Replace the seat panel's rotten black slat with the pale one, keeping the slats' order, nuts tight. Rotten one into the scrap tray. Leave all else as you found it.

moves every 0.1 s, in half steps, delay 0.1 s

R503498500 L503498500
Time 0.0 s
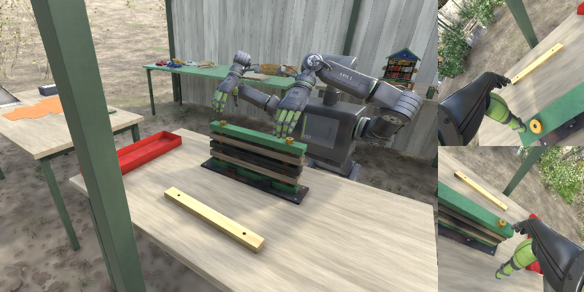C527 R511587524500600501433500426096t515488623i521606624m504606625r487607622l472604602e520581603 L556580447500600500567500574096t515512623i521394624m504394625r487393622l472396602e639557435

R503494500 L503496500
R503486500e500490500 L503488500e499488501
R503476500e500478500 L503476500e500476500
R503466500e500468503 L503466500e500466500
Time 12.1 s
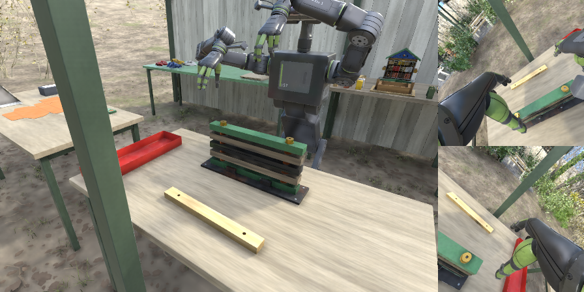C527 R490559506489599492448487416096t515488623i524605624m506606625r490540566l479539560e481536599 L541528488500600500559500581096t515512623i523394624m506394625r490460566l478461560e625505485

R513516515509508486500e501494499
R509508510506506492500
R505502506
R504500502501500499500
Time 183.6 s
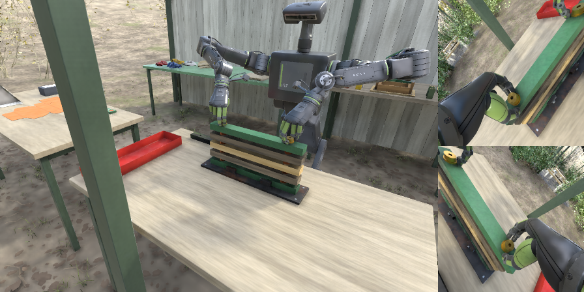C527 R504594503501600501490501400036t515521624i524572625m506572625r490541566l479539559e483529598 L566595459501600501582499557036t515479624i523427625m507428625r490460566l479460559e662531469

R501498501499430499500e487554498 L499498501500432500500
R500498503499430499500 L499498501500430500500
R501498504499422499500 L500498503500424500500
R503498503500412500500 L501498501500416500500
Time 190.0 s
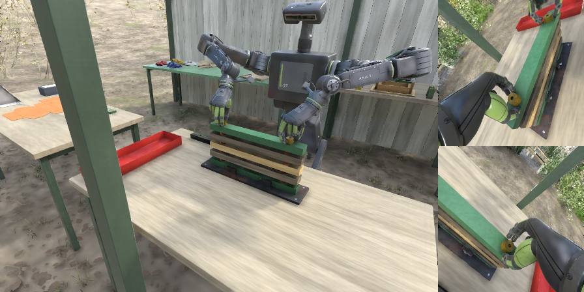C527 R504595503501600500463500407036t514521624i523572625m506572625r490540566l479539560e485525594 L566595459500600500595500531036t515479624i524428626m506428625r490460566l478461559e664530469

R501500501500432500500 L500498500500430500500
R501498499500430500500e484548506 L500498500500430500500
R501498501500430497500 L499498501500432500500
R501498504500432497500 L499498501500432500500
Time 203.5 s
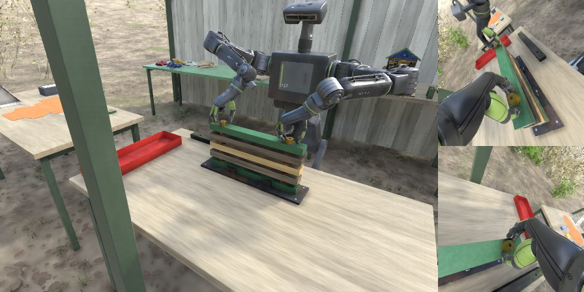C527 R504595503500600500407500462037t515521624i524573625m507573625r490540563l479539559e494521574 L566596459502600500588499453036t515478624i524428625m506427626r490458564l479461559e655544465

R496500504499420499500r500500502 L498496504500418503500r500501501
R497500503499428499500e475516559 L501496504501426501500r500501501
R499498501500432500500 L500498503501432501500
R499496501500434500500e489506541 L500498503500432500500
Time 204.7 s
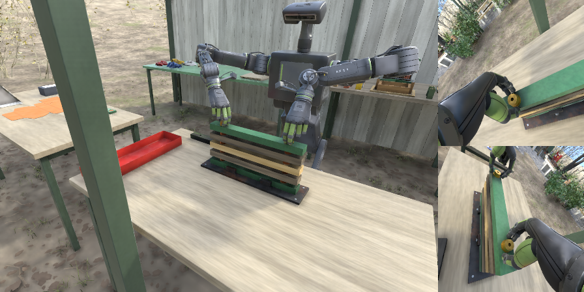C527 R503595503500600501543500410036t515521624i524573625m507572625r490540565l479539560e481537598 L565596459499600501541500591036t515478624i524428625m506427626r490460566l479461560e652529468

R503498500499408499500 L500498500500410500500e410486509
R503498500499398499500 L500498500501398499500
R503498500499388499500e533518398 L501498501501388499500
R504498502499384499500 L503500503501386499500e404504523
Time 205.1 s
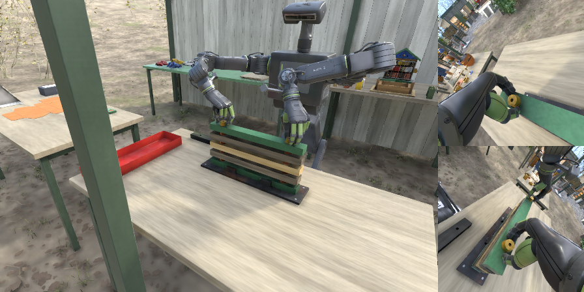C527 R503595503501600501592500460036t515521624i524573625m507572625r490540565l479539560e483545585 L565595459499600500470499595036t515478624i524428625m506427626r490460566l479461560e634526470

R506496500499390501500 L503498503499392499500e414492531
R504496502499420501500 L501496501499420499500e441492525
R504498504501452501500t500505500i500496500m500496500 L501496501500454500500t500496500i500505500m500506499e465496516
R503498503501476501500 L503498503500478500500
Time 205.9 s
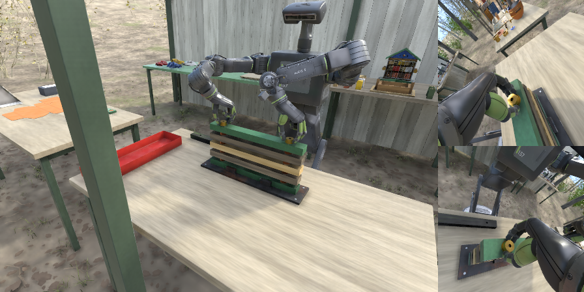C527 R503595503500600501594499535025t515526624i524566625m507566625r490540565l479539560e494546562 L565595460500600500413500549025t516474624i524434626m506434625r490460566l479461560e615525476

R503498503t501512497i499495499m499496498l500500499 Lt499497501m500499500
Rt503529489i498487496m499488495r500500497l500500497 Lt500493498i499505498m500504498
Rt505539482i497482493m499483492l501500497 Lt502474490i498515495m499514494r500500498l500499498
Rt505537482r500500497 Lt505460479i496523491m499522489r500500497l501500497
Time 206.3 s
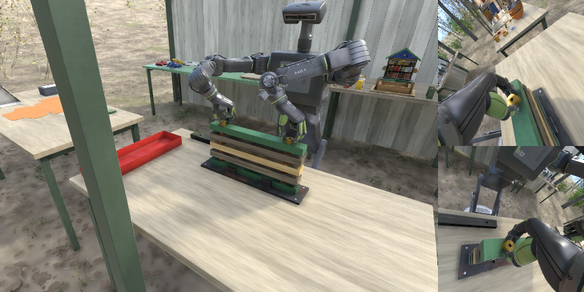C527 R503595503500600501594500534020t515529624i524563625m506565625r490540564l478539558e494546562 L565595459500600500413500549021t515471624i524435625m506434625r490460566l479461559e615525476

Rt505539482i497480493m499480491r500500497l501501498 Lt505466485i497519494m499520492l501499497
R503498503499502501500t505533486i497483494m499482492l501500498 L501496501500502503500t504474490i498513496m499516494r500500497l501499497
R503498503500514503500t505529489i498486495m500484494r500500497l500500498 L503498503500514503500t503476491i498512496m499515494r500500497
R503498503500532503500t505522492i498489496m501489495r500500497l500500498 L503498503501532501500t503481493i498509497m500512495l500500498
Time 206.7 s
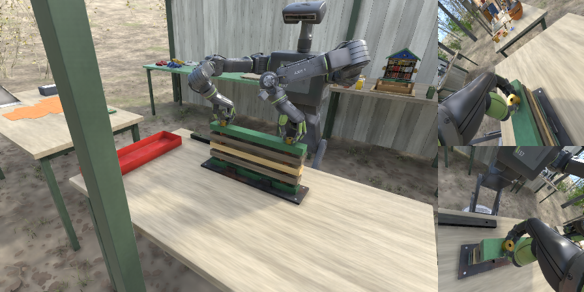C527 R503595503500600500595500533018t513530624i524563625m505564625r491540561l479540555e494546563 L565595459500600499414500551018t515470624i524438625m505435625r490460562l479460556e615525476

R501498504501566501500t504516495i498492497m501492497l500500498 L501498501500566500500t502484495i498507498m500509497r500500497l500500498e533482494
R500498506501598501500t504512497i498495499m500494498r500501498l500501498 L501498501499596501500t500489497i499505499m501507498l500500498
R500498506500614503500t504509498i499496499m500496499r499501498l500501498e452492604 L503498503501612501500t500490497i499504499r500499497l500499498e580480483
R500498503500616503500t504510498i499495499m500495498 L503498503501612501500t500488497l500499498
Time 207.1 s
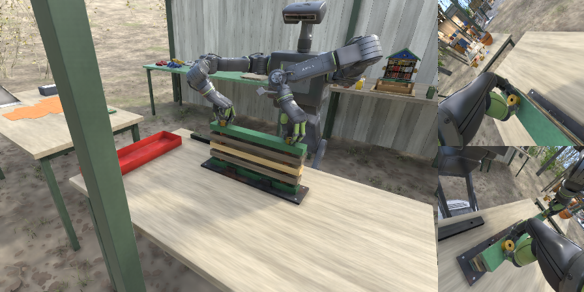C527 R503595503500600501597501477020t513529624i524564625m506565625r491540558l479540553e487546575 L565595459500600499455500589020t516471624i524437625m506436625r490460559l479460553e623522474

R500500503500610500500t504512497i499493498m500493497r499501499l500501499e477474590 L503500503501608501500t499487496i499506498e594500484
R500500503500600500500t504514496i498492498m500492497 L504500502500598500500t499485496i499507498m499508497r499499499l500499499
R500498503500590503500t503515496r500502499l500501499e500448547 L504500502500586500500t499485495
R500498503500580503500t503516495i498491497 L504500502501576501500t499484494i499508497m500509496
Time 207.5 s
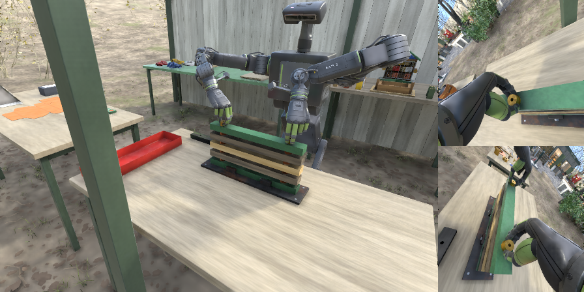C527 R503595503500600501552501415020t515529624i524564625m506564625r490541557l478541551e481541594 L565595460500600500532500595019t517471624i524437625m506436625r490458557l478458551e643521471

R500498503499570501500 L503500500501570501500r500499499e560518497
R500498503499568501500t502515496 L503498500500566500500t498483494i499509497m500510496e548508502
R500498503501568501500m500492496e507474496 L503498500500566500500t499476491i498511496m499513495
R499498501500570500500t502516495i499490497m500491496e499508487 L503498500503566500500t500471488i497514495m499516493
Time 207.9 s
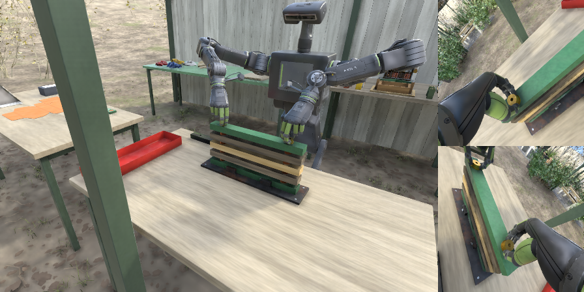C527 R504595503500600500502500400020t515530624i524565625m506564625r490543556l478542551e483529599 L565595460500600500576500565019t517470623i524438625m506435625r490457556l478458551e657524470

R499498501500570500500t502517495e497524479 L503498500503566500500
R499498501500568500500 L501498499500564500500i498514495m500517493
R500498500499568501500t502518494i498490497 L501498499500564500500t499473490i498514496m500516494e513560485
R500498500500568503500 L503498497501566499500t499476491i498512496m500515494
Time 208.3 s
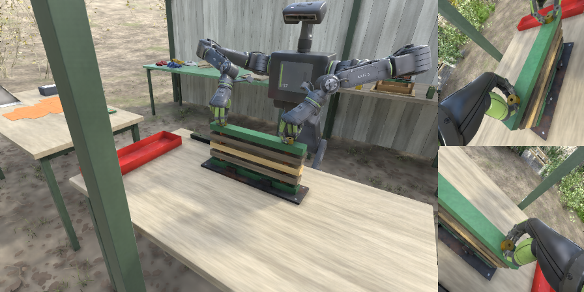C527 R504595504501600500453500412019t515530624i524564625m506564625r490543556l478542551e483531595 L565595460500600499598500521018t517470623i524438625m505436625r490457556l478458551e663528470

R500498500501568501500 L503498497503568500500t498479493i498509497m500512495
R500498500500576500500 L503500497501576499500t497485495i499508497m500510496
R501498501500584500500t502517494m500493497 L500500497501582499500t496488496i499506498m501508497
R503498500500592500500e538494421 L500500497501590499500t496491498i499505499m501507498
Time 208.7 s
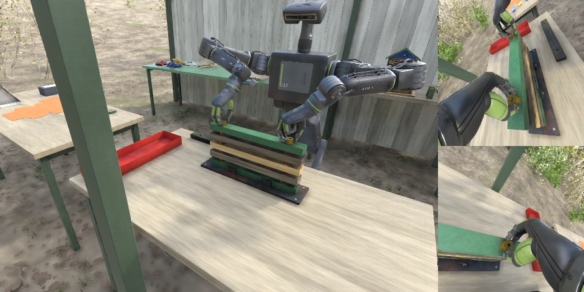C527 R504595503500600499414500450019t515529624i524563625m506563625r490543556l478542551e487529582 L565595460500600500594500467018t517470624i524438625m506435625r490457556l478458551e661540467

R501498499500604500500 L500498497500604497500t496490497m500508497
R503498500501610499500t503519494e551502417 L500498497500612497500t496488496i499506498
R503498500501616499500t504522494i498490497m500492497e564484422 L500500500501616499500t497489497
R503498500500602500500t504522493m500491496e559482437 L500500500500602500500
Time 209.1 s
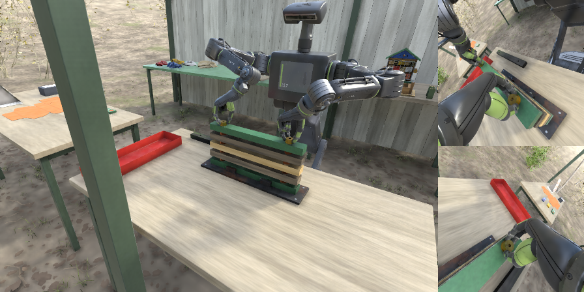C527 R504595503500600499403500526019t514529624i524563625m506563625r490543556l478542551e496528565 L565595459500600500543500410019t515470624i525437625m506435625r490457556l478458551e643546465

R503496500500572500500 L500498500500572500500t498486496i498509498m500511496
R501496501500540500500t503513497i499494498m500494498 L499498501500540497500t499491498i499506499m500507498
Rt501502500i500498500m500499500 Lt500499500i500501500m500502500
Rt500498500i500501500m500501500 L500498503499504499500t500502500i500498500m500499500
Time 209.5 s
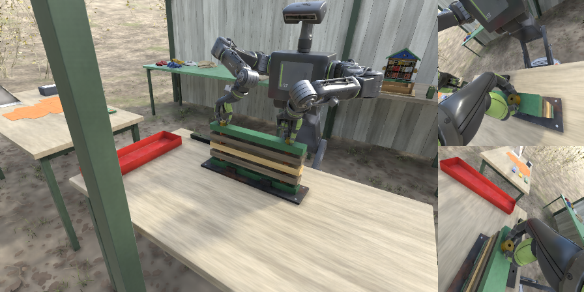C527 R504595503499600500425499567019t513529624i524564625m506564625r490543556l478542551e504527556 L565595459500600501498501400019t515470624i525437626m506435626r490457556l478458551e627547467

Rt500496500i500503500m500504500 L501498501t500504500i500496500m500496500
R501498501499496499500t501493500i500507500m500508500r500499501l500499501 L501498501499494499500t500507499i500492499m500493499r500501501l500501501
R501498501499482499500t502493500i499508500r500497503 L500498503500482497500t500507500i499492499m500493499r500503503l500500503
R500498503500458500500t501496500i499505500r500498506l501498505 L501498504499458499500i499495500m500497500r500502506l500501504e533498491
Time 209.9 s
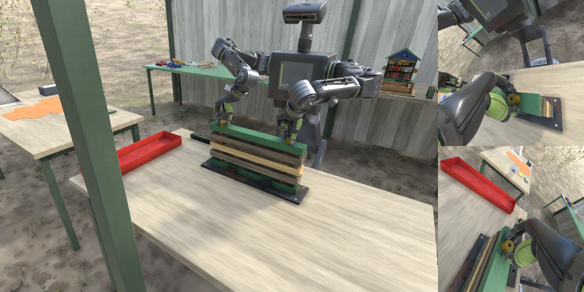C527 R504595503500600499424500565031t514524624i524569626m506570625r490542556l478541551e504527556 L565595459500600500501500400030t515475624i525431625m506429625r490458557l478459552e627547467

R500498503500424500500t501499500m501501500r500499504l501499504e479478536 L504498504500424500500l501503504
R501498504499398499500r500500503 L504496504500396500500r500500503l501502504
R501496504499388499500r500500502l500499504e456480573 L503496503500384500500i500501500r500500502e611488496
R498498504500390500500r500500502l500499504 L501496504499388501500r500500502
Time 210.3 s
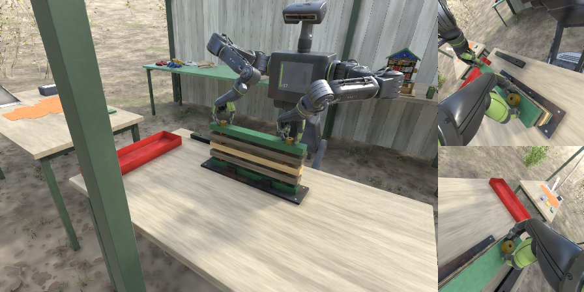C527 R504595503500600499400500508036t515521624i523572625m506572625r490540562l479540555e499523564 L565596459501600500558499419037t515479624i524427626m506427626r490460562l479461557e642547465

R496498504500400500500r500500502 L500496503500398503500r500500502l500500502
R497498503500410500500r500500502e460510575 L498496504501408501500r500500502e559462514
R497500503500420500500r500500502 L498498504501420501500r500500502
R497500503500428497500r500500502e474516560 L500498503501428501500e522452512
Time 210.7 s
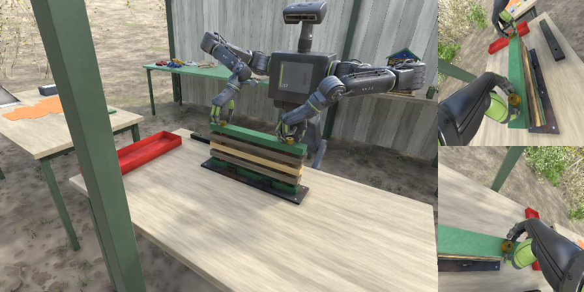C527 R504595503500600500421500438036t515521624i523572625m507572625r490540564l478539559e490523581 L565595459501600500598499480036t515479624i524428625m506427626r490460565l478461559e660540466

R499500501500432497500 L500498503500430500500
R499498501500434500500e486508543 L500496503500432500500
R498498504500432500500 L501498504500432500500e493492501
R500496503499432499500 L500498503500432500500e488518492
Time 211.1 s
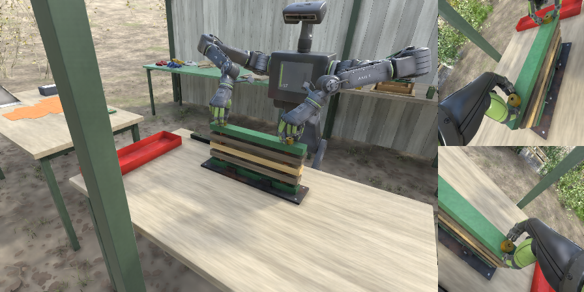C527 R504595503500600501463501407036t515521624i523572625m507572625r490540566l478539559e485525593 L565595459500600501595500531036t515479624i524428625m506427626r490460566l478461559e663530469

R501500501499434499500 L500498500500432500500
R501498501500432500500 L500496500500432500500
R500498503500432500500e486550505 L499498501500432500500
R501498501499432499500 L500498503500432500500
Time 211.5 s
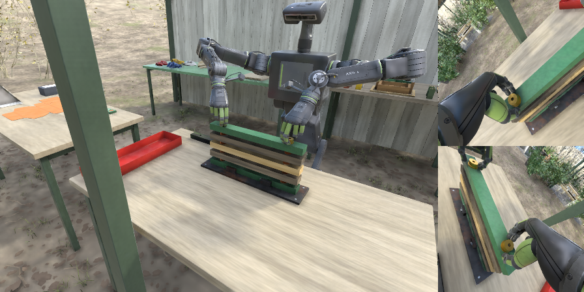C527 R503595503500600500512500401036t515521624i523572625m507572625r490540566l478539559e483530599 L565595459500600501568499573036t515479624i524428625m506427626r490460566l478461559e659531468

R501500504500430497500 L500498503500430500500
R503498503499420499500 L500498503500422500500
R504498502499412499500 L501498501499414499500e413484507
R503498500500402500500 L501498501499404499500
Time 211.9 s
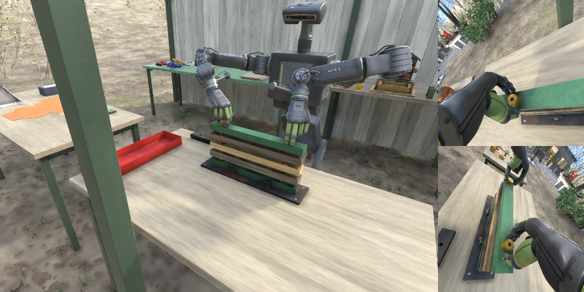C527 R503595503501600501563500422036t515521624i523572625m507572625r490540566l478539559e481541595 L565595460499600501518500598036t515479624i524428625m506427626r490460566l478461559e646529468

R503498500499392499500e526520405 L500498500500392500500e402498515
R503498500499386499500 L501500501500386500500e402504520
R506496500497384500500 L501498501501386499500e410494529
R507498502500402500500 L503498503500404500500e427488530
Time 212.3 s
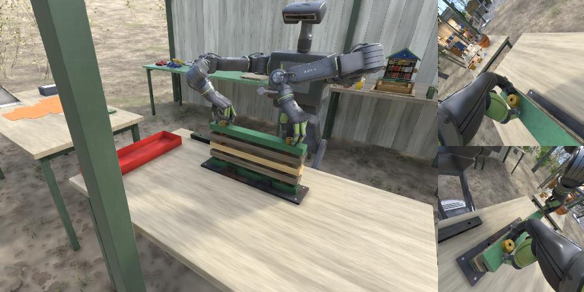C527 R503595503500600500600500492036t515521624i523572625m507572625r490540566l478539559e486546577 L564596459500600500441500580036t515479624i524428625m506427626r490460566l478461559e626527471

R504496502500438500500 L501494501500438500500e454488524
R503496503500468503500t500505500i500495500m500495500 L503496503500468500500t500491501i500505500m500506500
R501498504500486503500 L503498503
Rt500505500i500495500m500495500 L501498501500498500500t500496500i500505500m500506500
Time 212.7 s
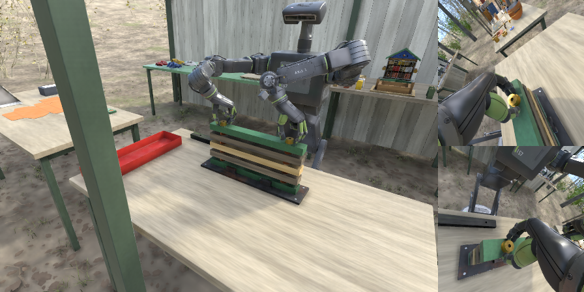C527 R503595503500600500594500534031t515524624i523570626m507570625r490540566l478539559e493547563 L565595460500600500413500549030t515475625i524430625m506430626r490460566l478461559e615525476

Rt500504500i500495500m500495500 Lt500497500i500505500m500505500
R501498501501508501500t500504500i500496500 L503500500500508500500t501488497i499506499m500506498r500500499e500492503
R501498501501522501500t501509498i500495499m500495498 L503500500500522500500t502474491i498512496m500512495r500500497l501500498e508490500
R500498503500548500500t503527490i498487495m499487494r500500498l501501498 L501498501499548501500t503467486i498515495m499515493
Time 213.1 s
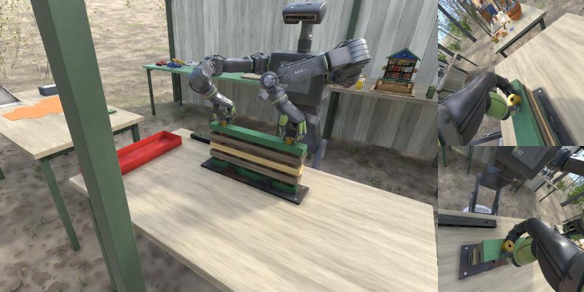C527 R503595503500600501595500530023t515528625i524565626m507565626r490540566l478539559e494547563 L565595460500600500415500553021t515471625i524435625m506435626r490460565l478461559e615525476

R500498503499584501500t505538482i497481493m499482491r500500497 L503498500499584501500t502473489i498512496m500513494r500500497l501499497
R500498503500608503500t505536483i497482493m499481491l501501497e451492600 L503498500500608500500t503472489i498512496m500514494r500500497e570478484
R500498503501616501500t505535484i497481493m499479490r500500497 L503498500501614501500t502475491i498511497l501500498
R501498501501614501500t506531487i498483494m499480491r500500497l500500498e470476597 L503498500501612501500t502477492i498510497m500511495r500500497l500500498e593494482
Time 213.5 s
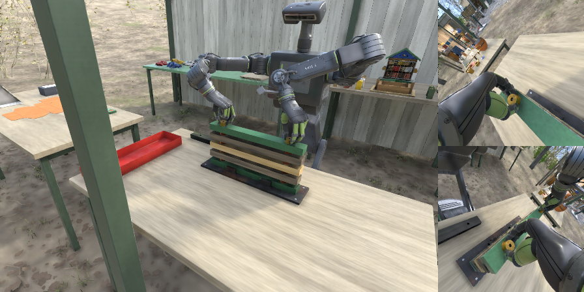C527 R503595503500600501594501467019t513531623i523564625m507567626r490540563l479540557e485546578 L565596460500600500465500594019t515469624i524436625m506434626r490460561l479460556e625521474

R500498500500604503500t507527489i498486495m498483493l500500498 L503498500500602500500t501481494i499508498m500510496l500500498
R497498500500596503500t507522492i499489496m498486494r500500497l500500498e493456561 L503498500500592500500t501484495i499507498m500508497r500499497l500500498
R497498500500586503500t507516495i498492498m498489496l500501498e503444538 L501498499501582501500t500487496i499506498m500507497l500499498
R499498501500574503500t507512497i498493498m500492497r500501497l500501498 L501498499501572501500t499490497i499504499m501505498r500499498l500499498
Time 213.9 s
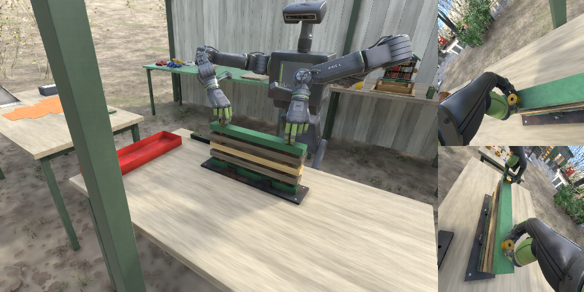C527 R503595503500600501545500411019t512531624i524564625m505565625r490540560l479540554e481539596 L565595460500600500539500592020t516470624i524435625m505435626r490460558l479460553e645521471

R499498501499570501500t507510497i498494498l500501498 L501498501501568501500t498491498i499503499e557516499
R500498503500568500500r500501498l500501498 L501498501500566500500t498487497i499505499m501506498r500499499l500499499
R503498503500568500500t507513497i498491498r500501499e505490490 L500498503499566501500t498486496i499506498l500499499
R503498503501568501500t508519494i498488497m500490496e496522481 L501498501501566501500t498485495m500507497r499499499
